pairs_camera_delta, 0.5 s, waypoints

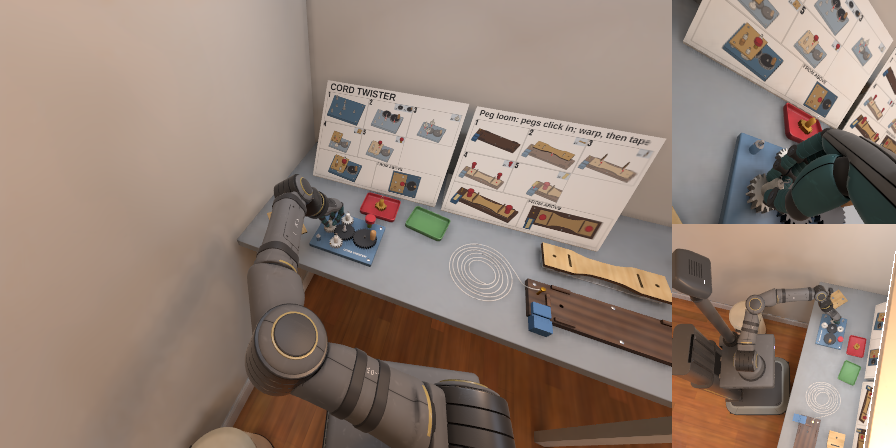R -16 -4 755, -3 62 79, 80 -45 39, 5, tips 13 30 104, 21 47 105, 6 48 105. Base. Head 7 50. Camera 617, 0 -65 -76

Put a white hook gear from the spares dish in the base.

position x=+0 y=-8 z=-10 grip=+1 thumb thumb_x=+0 thumb_y=-1 thumb_z=+0 index index_x=+0 index_y=+1 index_z=+0 middle middle_x=+0 middle_y=+1 middle_z=+0 | base forward=+0 left=+0 turn_left=+0.0
